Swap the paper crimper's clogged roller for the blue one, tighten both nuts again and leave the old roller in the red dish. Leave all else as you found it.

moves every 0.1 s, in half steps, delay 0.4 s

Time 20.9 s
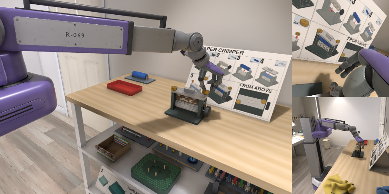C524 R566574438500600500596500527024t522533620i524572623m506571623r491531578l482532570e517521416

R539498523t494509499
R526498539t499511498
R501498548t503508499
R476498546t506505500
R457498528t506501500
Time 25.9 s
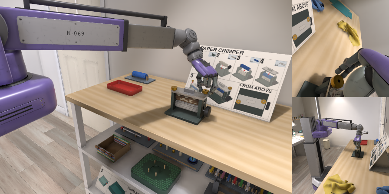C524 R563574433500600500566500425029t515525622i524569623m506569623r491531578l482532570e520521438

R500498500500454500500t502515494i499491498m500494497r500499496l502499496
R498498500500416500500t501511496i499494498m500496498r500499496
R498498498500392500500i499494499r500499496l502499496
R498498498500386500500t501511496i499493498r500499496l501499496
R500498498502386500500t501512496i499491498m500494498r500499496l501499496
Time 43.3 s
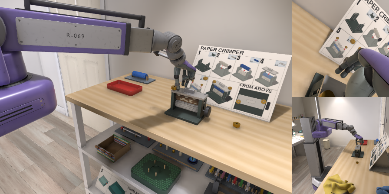C524 R540574452500600500575500566039t502517621i524571623m507571623r492531578l482532570e500521418

R492500441500500500500t502495501
R501500451t498495501
hold
Rt497498500
hold
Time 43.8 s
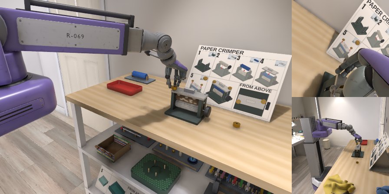C524 R531574450500600500575500566028t519528621i524571623m507571623r492531578l482532570e491521417

hold
hold
R504498501
R509498505
R524498501
R538498499
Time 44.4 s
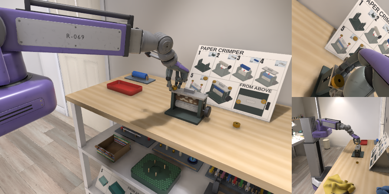C524 R531575445500600500575500566032t515524622i524571623m507571623r492531578l482532570e491521412

R543498506t500503500
R539498521
R521498535t502509499
R502500542t504510499
R479500535t506509499
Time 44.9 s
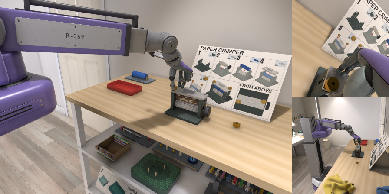C524 R536574446500600500575500566039t514518623i524571623m507571623r492531578l482532570e495521413

R463500521t508504500
R455500498t508499500
R461500479t506494501
R477500463t503491502
R496500456t499489503
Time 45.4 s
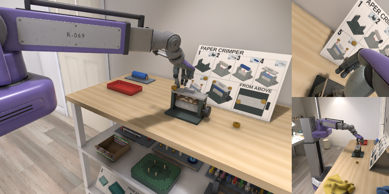C524 R538574453500600500575500567025t512531620i524571623m507571623r492531578l482532570e499521419

R519500461t495488503
R538500471t491490502
R550500493
R551500517t490505499
R530500542t494507499
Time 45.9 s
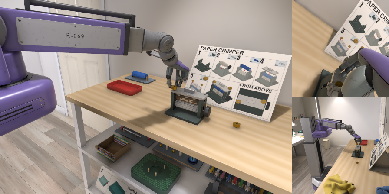C524 R532574448500600500575500566030t526526622i524571623m507571623r492531578l482532570e492521415

R501500554t497507499
R470498547t501504499
R449498527t504502500
R446498501
R453498478
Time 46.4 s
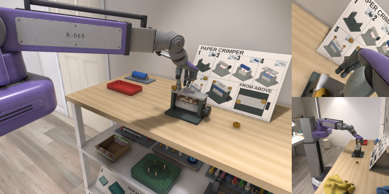C524 R542574451500600500575500566035t512521622i524571623m507571623r492531578l482532570e502521416

R473498451
R491500437
R501500451
R503500477
hold
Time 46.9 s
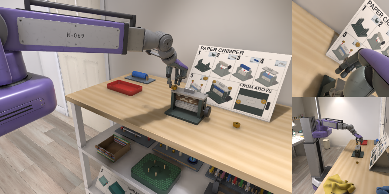C524 R531574453500600500575500566032t515524622i524571623m507571623r492531578l482532570e492521420

hold
hold
R500498500500512500500
R500498500500528500500
R500498498500556500500
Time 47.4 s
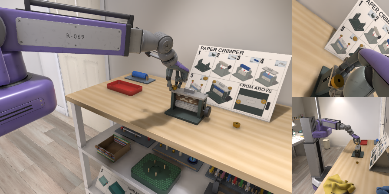C524 R531574445500600500575500566032t515524622i524571623m507571623r492531578l482532570e491521412

R500500498500582500500
R498498500500598500500
R500498502498596498500
R502496500498564498500
R502498500498528498500
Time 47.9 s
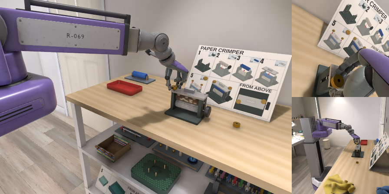C524 R531574445499600500590501544032t515524622i524571623m507571623r492531578l482532570e488521415

hold
hold
hold
hold
Rt500502500i500499500m500499500
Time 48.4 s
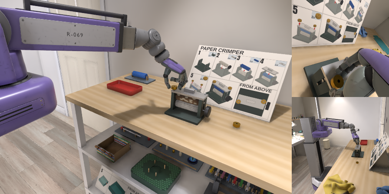C524 R531574445500600500600500492032t515524622i524571623m507571623r492531578l482532570e484521428

Rt500506500i500496500m500495500
hold
R498498498500498500500t500505500i500496500m500495500
R498500498500496500500t500500499i500496500m500495500
R500500498500490500500t500502499i500498500m500499500
R500500498500456500500t500508498m500497499r500500498l500500499
R498500498500420502500t501514496i499496499m499495498r500499496l501499497
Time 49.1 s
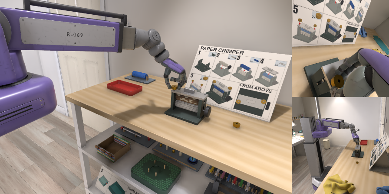C524 R531574446500600500600500492025t515527623i524567623m507567623r492531578l482532570e484521429

R500498498502400500500t501516495i499494498m499493497l502499496
R502498498502392500500i499493498r500499496l502499496
R502498498502392500500i499492498m500491496r500499496l502499496
R502498500502392500500t500514495m500492497r500499496l501499496
R500496500504392499500r500499496l501499496
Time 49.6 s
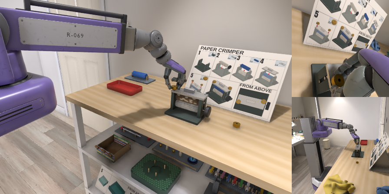C524 R531574445499600499596501529021t516530622i524566623m506566623r492531576l482532568e484521422

R500496500504392501500r500499496l501500497
R500498500502392502500r500499496l500500497
R500498500500390502500t500515495r500499496
R500496500500392502500
R500496500500392502500r500500496l500501499
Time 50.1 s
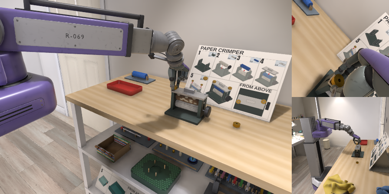C524 R531574445501600499536501593020t516530622i524565623m506565622r492529571l484530561e499521409

R500496500500392502500
R500498500500392502500
R500498500500392502500
R500496500498398502500r500501497l501500500
R500492500498432502500
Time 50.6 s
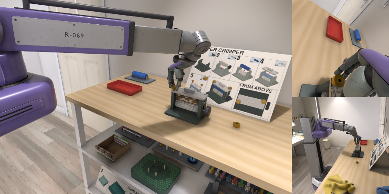C524 R531574445501600500447501585020t515530622i524565622m506565623r492528566l483531558e523521413

R498490500498470502500
R498492498
Rt500512497i499494499
R500496500
Rm501493498
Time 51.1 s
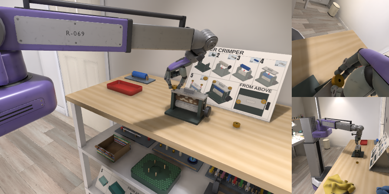C524 R531573445500600501404500526020t515530622i524565622m506565623r492529564l483531557e536521430

Rt501513496i499495499
hold
R498494498
R498478498500510500500
R498462500500526500500
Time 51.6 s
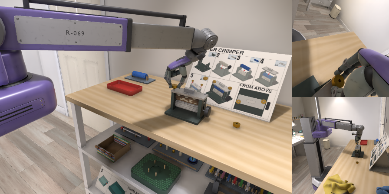C524 R531573445500600500403500525021t514530622i524565623m506566623r493529564l483531556e537520431

R492464503500558500500
R485480508500584500500t503513496m499492497
R478506513500598500500t503514496i499494499m499491497
R472524518500604500500t503515495
R468534520502606500500i499493498
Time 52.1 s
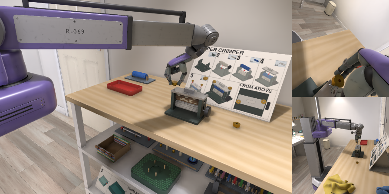C524 R531568446500600500407500537021t514530622i524565623m507566623r493529564l483531556e536517429

R467536521502604498500
R465540521502600498500
R459548526502594498500
R452556533502582498500
R445566538502570498500
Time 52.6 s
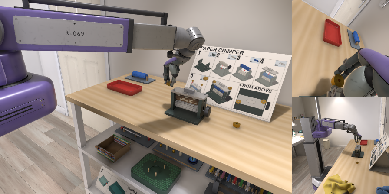C524 R525572450499600499466501594020t515530622i524565623m506565623r493529564l483531556e519519416

R444576536500552498500
R452582531500536498500
R470570520500520498500
R487552508
R496536501
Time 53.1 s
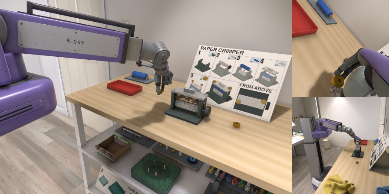C524 R514586458499600500536501593020t516530622i524565622m506565623r493529564l483531556e490529416

R498526498t501512496i498494499m500492497
R500514498t501511497i498495499m500493497
Rt500510497i499495499m500494497
hold
R500500500m500494498
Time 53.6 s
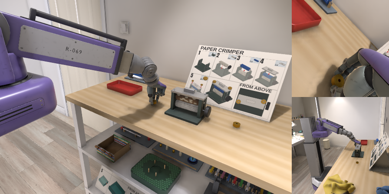C524 R509600461500600500547500588020t516530622i524565622m506565623r493529564l483531556e481541421

hold
hold
Rt501508498i499497500m500495499
Rt500503500i500499500m500498500r500500499
Rt500499500i500500499m500500499r500500501l500500501
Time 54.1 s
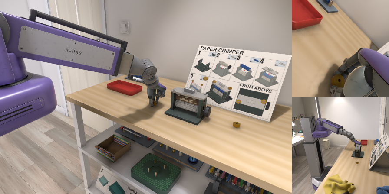C524 R509602461500600500547500588021t515529622i524565623m506565622r493529564l483531556e481543421

R500496500i500501500m500501500r499500500l499500500
R500474498t500499500i500501500r500500499l500500499
R504444497500502500500i500501500m500501500r500500499l501500500
R513416490500506500500t500497500i500503500m500503500l501500500
R528402484502508500500t500494500i500506500m500506500r500500503l500500502
R549406471502508500500r500499506l500500508
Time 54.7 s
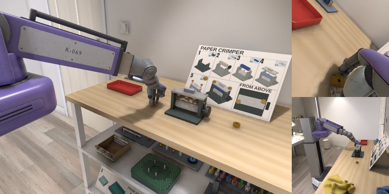C524 R509601461500600500547501588024t515527623i524567623m507567623r492529565l483531557e481543421

R567414460500508500500t500497499r499501509l500500507
R584424450500508500500l500501509
R593430445500508500500
R597434444500508500500r500501503l499501504
R595438445500508500500r500501503
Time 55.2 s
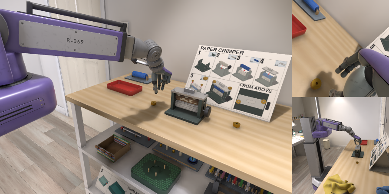C524 R516580457500600500551500586035t515522623i524572623m507573623r493528569l483531561e483527418

R584456450500510500500l500501502
R569480458498510498500l500501503
R541510474498506498500
R518532487500504498500
R504528497
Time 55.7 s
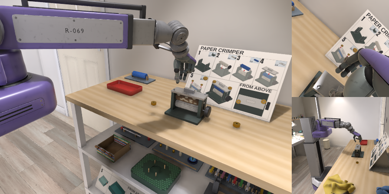C524 R539564444499600501557500582036t515522622i524573623m507573623r492531577l482532568e502514409

R500512500
hold
hold
hold
hold
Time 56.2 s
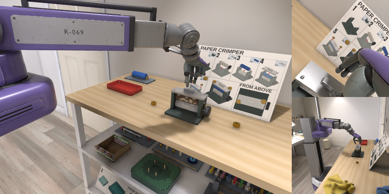C524 R547567439500600500560500580036t515522622i524573623m507573623r492531578l482532570e510515406

R500516500t500503500i500497500m500496500
R500532500t500504500i500496500
R500538500t500500501i500501500m500499500
R500532500t500505499i500498500m500498499r500500499l501500500
R498518500t500501500i500499500m500499500r499500500l500500501
Rt500502500i500499500
Rt501506498i499498499m500496499r500500498l501500499
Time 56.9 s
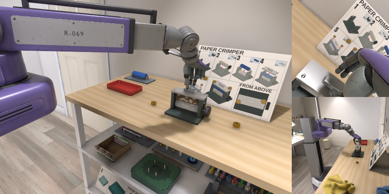C524 R547570439500600500560500580031t515524622i524570623m507570623r492531578l482532570e510518406

Rt500501500i500499500m500499500r500501500l501500500
Rt500505499i500497500m500497499r500500498l501500499
Rt499499502i500500501m500499501r500500501l500500501
R500500498t500502501i500497500m500496500
Rt500503501i500495500m500496501
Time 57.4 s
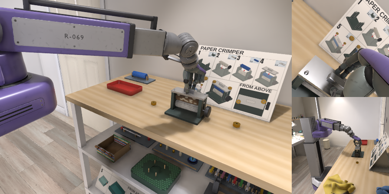C524 R547575440500600500560500580026t515528621i524569623m507568623r491531578l481532570e510522406

Rt500505500i500494499m500495500
Rt500505500i500495499m500495500
Rt500505500i500496500m500499500
Rt500504498i499500500m500497499r500500499
Rt501512495i499496499m499493497r500499496l501500498
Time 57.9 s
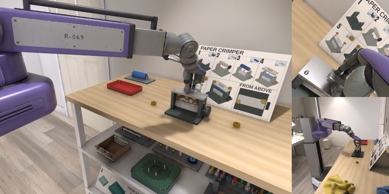C524 R547575439500600500560500580018t515531622i524565623m507563623r491531578l482532570e510522406

Rt502519491i499492498m499489495l502499496
Rt502520492i499491498m499489495r500499496
Rt502520492i499491498m499488495r500499496l502500496
Rr500499496l502500496
Rr500499496l501499496
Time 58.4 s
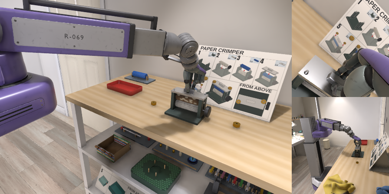C524 R547575439500600500560500580013t515534622i523562623m507561623r491531577l482532570e510522406

Rr500499496l501499496
Rr500499496l500499496
Rr500497500
Rr500498501
hold
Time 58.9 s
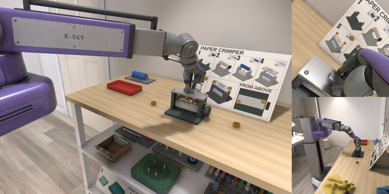C524 R547575439500600500560500580011t515535622i524561622m506560623r492529572l484531563e510522406

Rr500499503
hold
hold
hold
hold
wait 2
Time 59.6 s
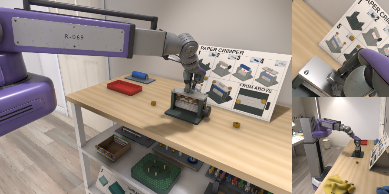C524 R547575439500600500560500580011t515535622i524560622m506560623r492526573l484530559e510522406

R500472500
R500444498
R499420496
R498418486
R496450454
R493492418
R498526397
R508540396
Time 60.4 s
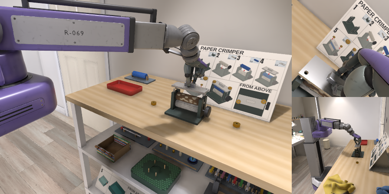C524 R547566439500600500561500580011t515535622i524560622m506560623r492526573l484530559e510514406

R521546402
R534544409
R547546417
R560546425498500500500
R576546433
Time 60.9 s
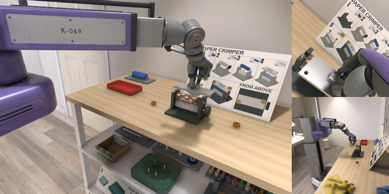C524 R547565421500600501560499580011t515535622i524560622m506560623r492526573l484530559e509513390

R585546442
R583554454
R570560466
R544560480
R517552492
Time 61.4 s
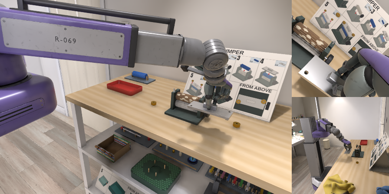C524 R560577401500600500560500580011t515535622i524560622m506560623r492526573l484530559e521523374

R500532500
hold
hold
hold
hold
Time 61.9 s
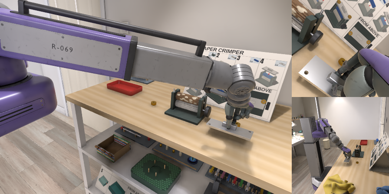C524 R574592393499600500560500580011t515535622i524560622m506560623r492526573l484530559e536536368

hold
hold
R498496502
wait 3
R498506500500500502500
R498514500502500502500
R500512500
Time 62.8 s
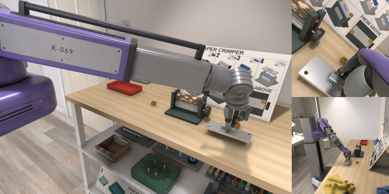C524 R574593393500600500560500580011t515535622i524560622m506560623r492526573l484530559e536537368

hold
hold
hold
R498498500t501510497i499496499m500494498
Rt500499500i500501500m500499500
Rm500501500
